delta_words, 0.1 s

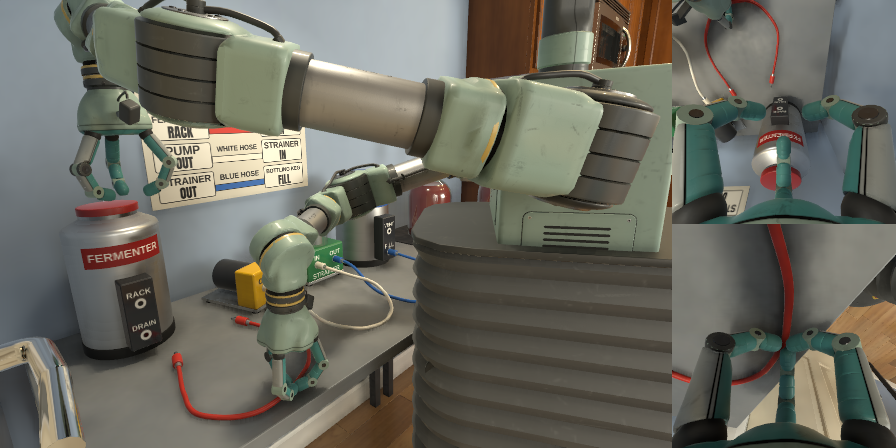R -87 404 531, 0 100 0, 70 0 -71, 5, tips 0 -12 133, 10 6 133, -4 7 131. L -311 80 551, 0 100 0, -33 0 -94, 44, tips 0 30 133, 26 -15 133, -26 -15 133. Base. Camera 410, -1 24 97, 100 4 0

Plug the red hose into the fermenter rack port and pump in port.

R right 0 tipaway 0 close 1t500492499i504502497m490501499 L right 2 down 28 cw 4 open 1t500500499i501500500m500500500
